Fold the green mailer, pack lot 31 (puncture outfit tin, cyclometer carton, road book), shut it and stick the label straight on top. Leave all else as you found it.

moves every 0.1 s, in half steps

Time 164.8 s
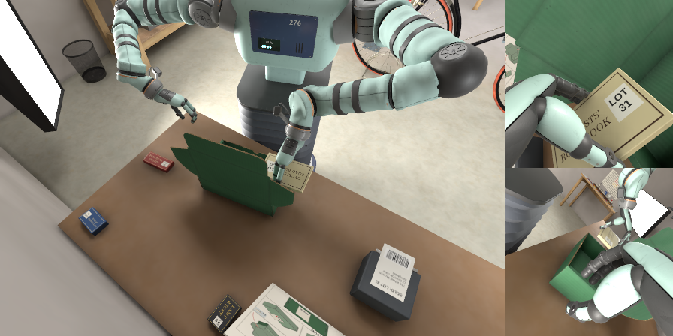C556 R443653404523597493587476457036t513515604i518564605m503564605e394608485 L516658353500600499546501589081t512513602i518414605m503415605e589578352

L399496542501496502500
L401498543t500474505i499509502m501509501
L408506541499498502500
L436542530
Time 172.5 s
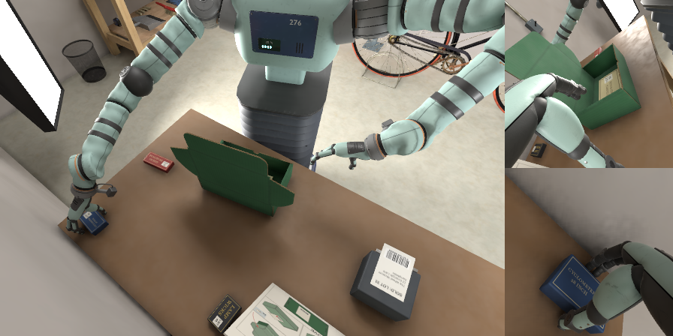C556 R370687331499600499435498424064t513501605i518577605m503577605e410624417 L550652354477597507597524491081t513517600i518405602m504404602e625563373

Rt500504500i500495500m500495500
Rt500504500i500495500m500495500
Rt500504500i500495500m500495500
Rt500504500i500495500m500495500
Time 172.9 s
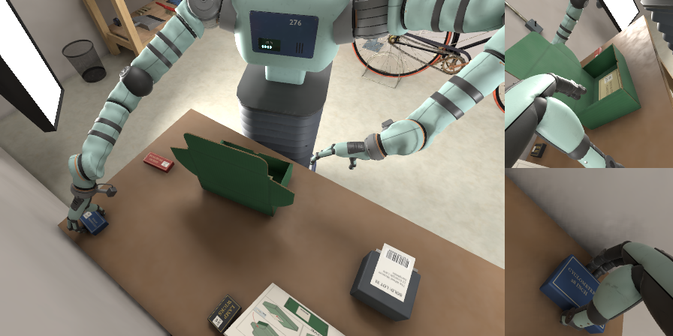C556 R370687331499600499435498424054t513505605i518571605m503572605e410624417 L550652354477597507597524491081t513517600i518405602m504404602e625563373

Rt500504500i500495500m500495500
Rt500504500i500495500m500495500
Rt500504500i500495500m500495500
Rt500499500i500499500m500495500
Rt500503500i500498500m501500500
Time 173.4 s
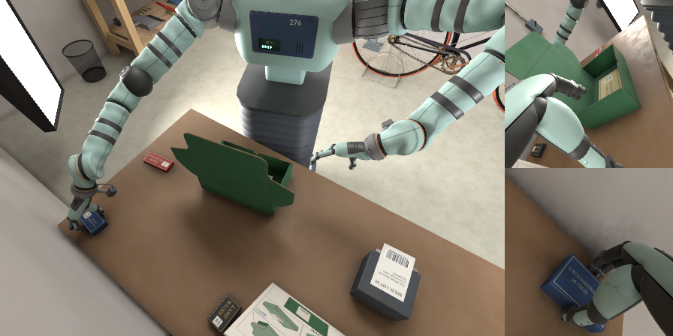C556 R370687331499600499435498424047t513507605i518567605m503566605e410624417 L550652354477597507597524491081t513517600i518405602m504404602e625563373

Rt500509500i500496500m500499500
Rt500513499i500493499
Rm500498499
Rt500512499i500492499m500495499
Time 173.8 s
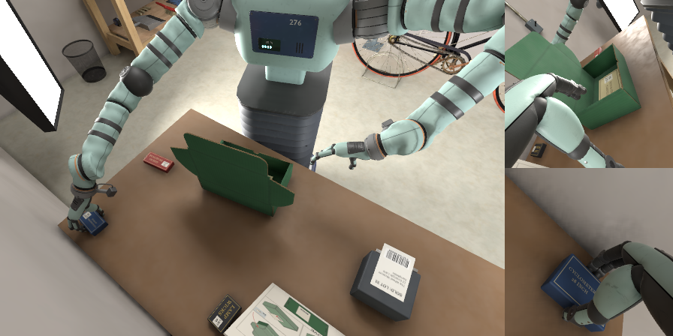C556 R370687331499600499435498424045t513509605i518566605m503567605e410624417 L550652354477597507597524491081t513517600i518405602m504404602e625563373

Rt501511499
hold
Ri499492499
R501472502
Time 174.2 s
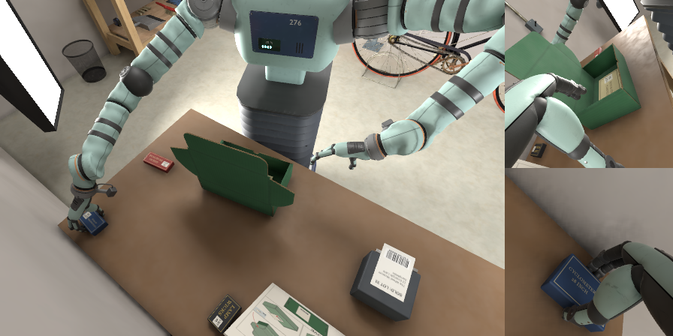C556 R370686331499600499435499424045t513509605i518566605m503566605e410624417 L550652354477597507597524491081t513517600i518405602m504404602e625563373

R501428502
R503398503
R505388505
R518404517500492500500
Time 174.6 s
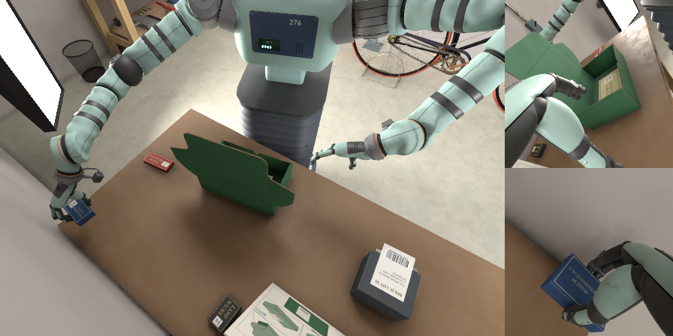C556 R370665331498600499435498424045t513509605i517566605m503566605e404618422 L550652354477597507597524491081t513517600i518405602m504404602e625563373

R544430537501482498500
R565458558501472498500e458484576
R577478567500468500500e463484581
R582490571501466498500
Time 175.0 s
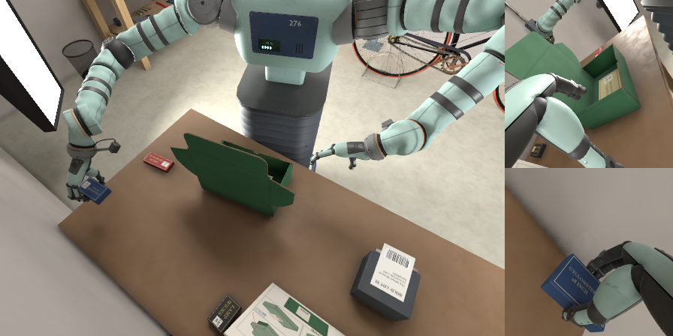C556 R385658344498600498453497412045t513509605i517566605m503566605e395614438 L550652354477597507597524491081t513517600i518405602m504404602e625563373

R584492571501464498500
R584494571501466498500
R584494569501466498500
R584494569503464497500
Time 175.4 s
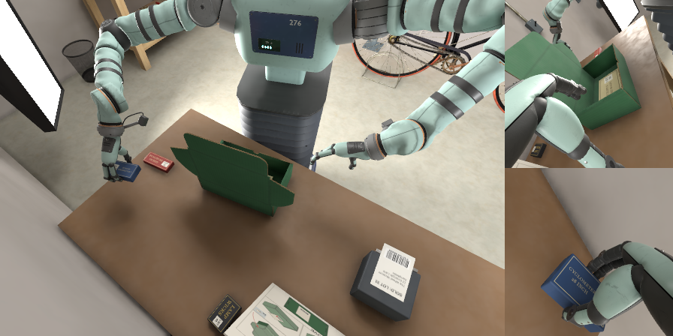C556 R403657359498600498477497403045t513509605i517566605m503566605e391609453 L550652354477597507597524491081t513517600i518405602m504404602e625563373

R582494571503464497500
R582494571501466498500
R584494571501466498500
R584494569502464499500
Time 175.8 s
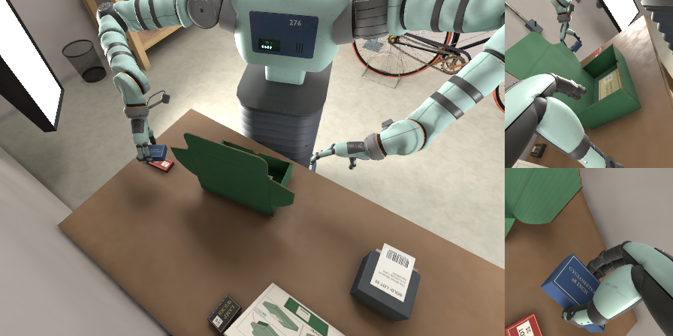C556 R421656374499600498503498400045t513509605i517566605m503566605e390602464 L550652354477597507597524491081t513517600i518405602m504404602e625563373

R586494565501464498500
R591496546501458498500
R597496517501450498500
R601496489501446498500
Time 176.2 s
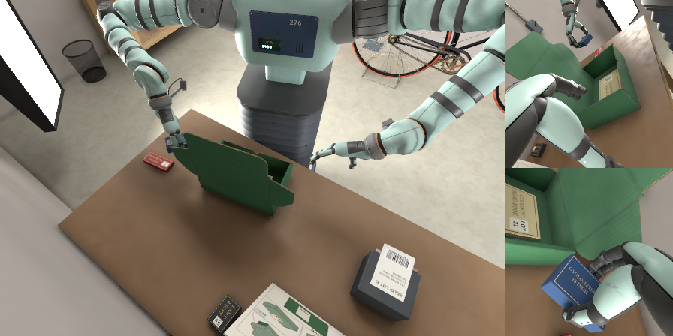C556 R441656381500600498536498407045t513509605i517566605m503566605e390601465 L550652354477597506597524491081t513517600i518405602m504404602e625563373

R601496474501446498500
R602496468501444498500
R603496466500444500500
R600496468500444500500
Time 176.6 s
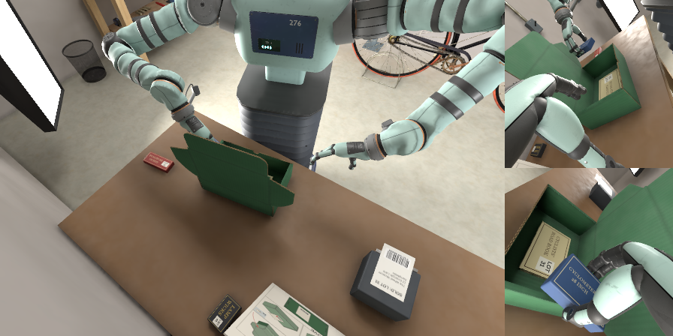C556 R463656374500600499572499430045t513509605i517566605m503566605e393614445 L550652354477597507597524491081t513517600i518405602m504404602e625563373

R600496470501444498500
R584516474499452498500t499512499e550546418
R561552482498466499500e549558451
R536580491500482500500
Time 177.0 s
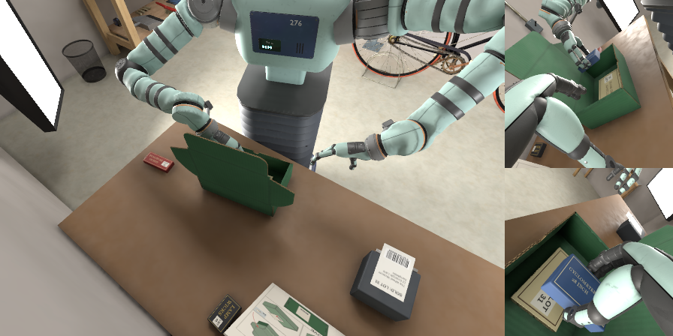C556 R480664368501600500590499457045t512509605i517566605m503566605e404624427 L550652354477597507597524491081t513517600i518405602m504404602e625563373

R513594497500494500500
R501582502
R497552503
R497528503498500499500
